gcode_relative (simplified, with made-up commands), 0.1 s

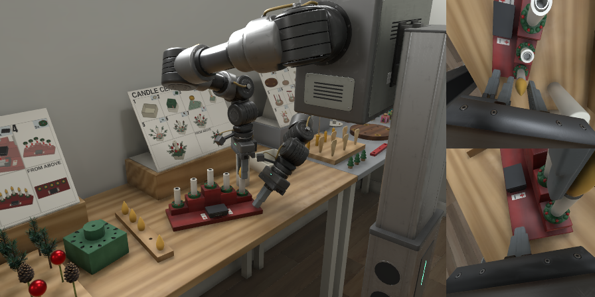R 326 54 812, 29 55 -79, 88 -48 0, 0. L 398 42 897, 0 0 -100, 85 -53 0, 29. Base. Camera -339 942 1432, 63 -69 -36, -74 -67 -2

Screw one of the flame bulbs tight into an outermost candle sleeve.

T1 G91 G1 X0.0 Y0.0 Z0.0 A0.0 B0.0 C0.0 S0.1
T2 G91 G1 X0.0 Y0.0 Z0.0 A0.0 B-0.1 C13.0 S29.4
